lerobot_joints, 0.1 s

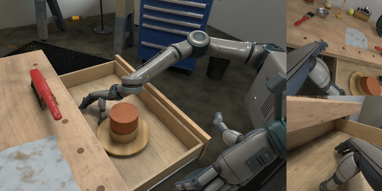R joints 93 13 70 65 37 53 -78, 751 25 21, 32 44 -84, 87 -48 8, 93, tips 15 -8 122, 21 104 119, 4 105 123, -12 106 119, -28 102 98. L joints 143 104 85 137 50 116 -100, 408 314 290, 56 -57 -61, -45 -82 35, 93, tips 15 37 105, 21 -130 99, 4 -132 103, -13 -133 99, -32 -124 77. Torso joints 611. Camera 501 564 621, 6 -76 -65, -99 -14 7
{"right_j1.pos": 93.4, "right_j2.pos": 13.4, "right_j3.pos": 70.2, "right_j4.pos": 64.7, "right_j5.pos": 36.9, "right_j6.pos": 52.7, "right_j7.pos": -77.9, "right_grip.pos": 100, "right_thumb_x.pos": 15.1, "right_thumb_y.pos": -8.4, "right_thumb_z.pos": 122.4, "right_index_x.pos": 21.3, "right_index_y.pos": 103.6, "right_index_z.pos": 119.0, "right_middle_x.pos": 4.0, "right_middle_y.pos": 105.0, "right_middle_z.pos": 122.9, "right_ring_x.pos": -12.4, "right_ring_y.pos": 106.0, "right_ring_z.pos": 119.2, "right_little_x.pos": -28.3, "right_little_y.pos": 101.8, "right_little_z.pos": 98.1, "left_j1.pos": 143.5, "left_j2.pos": 104.5, "left_j3.pos": 84.7, "left_j4.pos": 137.2, "left_j5.pos": 49.8, "left_j6.pos": 115.6, "left_j7.pos": -100.1, "left_grip.pos": 100, "left_thumb_x.pos": 14.6, "left_thumb_y.pos": 36.6, "left_thumb_z.pos": 105.2, "left_index_x.pos": 21.4, "left_index_y.pos": -130.3, "left_index_z.pos": 98.8, "left_middle_x.pos": 4.0, "left_middle_y.pos": -131.9, "left_middle_z.pos": 102.8, "left_ring_x.pos": -12.6, "left_ring_y.pos": -132.6, "left_ring_z.pos": 99.1, "left_little_x.pos": -32.1, "left_little_y.pos": -123.7, "left_little_z.pos": 77.0, "t1.pos": 611.4}

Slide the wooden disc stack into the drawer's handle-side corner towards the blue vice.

{"right_j1.pos": 94.0, "right_j2.pos": 14.0, "right_j3.pos": 69.8, "right_j4.pos": 66.7, "right_j5.pos": 36.0, "right_j6.pos": 53.5, "right_j7.pos": -76.8, "right_grip.pos": 100, "right_thumb_x.pos": 14.9, "right_thumb_y.pos": -10.3, "right_thumb_z.pos": 122.6, "right_index_x.pos": 21.2, "right_index_y.pos": 103.9, "right_index_z.pos": 119.3, "right_middle_x.pos": 4.1, "right_middle_y.pos": 105.0, "right_middle_z.pos": 123.2, "right_ring_x.pos": -12.4, "right_ring_y.pos": 106.0, "right_ring_z.pos": 119.2, "right_little_x.pos": -28.3, "right_little_y.pos": 101.8, "right_little_z.pos": 98.1, "left_j1.pos": 143.5, "left_j2.pos": 104.6, "left_j3.pos": 84.8, "left_j4.pos": 137.2, "left_j5.pos": 49.8, "left_j6.pos": 115.7, "left_j7.pos": -100.2, "left_grip.pos": 100, "left_thumb_x.pos": 14.9, "left_thumb_y.pos": 36.9, "left_thumb_z.pos": 104.6, "left_index_x.pos": 21.3, "left_index_y.pos": -130.8, "left_index_z.pos": 99.0, "left_middle_x.pos": 4.1, "left_middle_y.pos": -131.5, "left_middle_z.pos": 103.4, "left_ring_x.pos": -12.6, "left_ring_y.pos": -131.9, "left_ring_z.pos": 99.3, "left_little_x.pos": -32.0, "left_little_y.pos": -124.1, "left_little_z.pos": 77.1, "t1.pos": 611.3}
